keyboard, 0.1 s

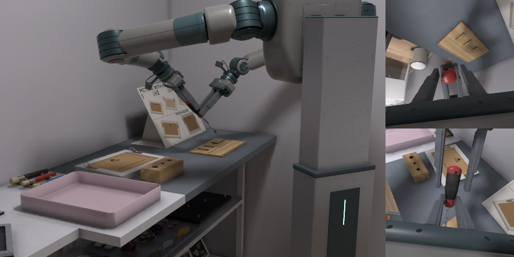R 33 387 2114, -64 71 -29, -41 1 91, 27. L 4 358 2102, 61 75 28, -42 0 91, 56. Base. Camera 580, 0 21 98, 100 0 0

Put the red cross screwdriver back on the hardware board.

R> d3 f4 w2 x27 L> a6 r8 s3
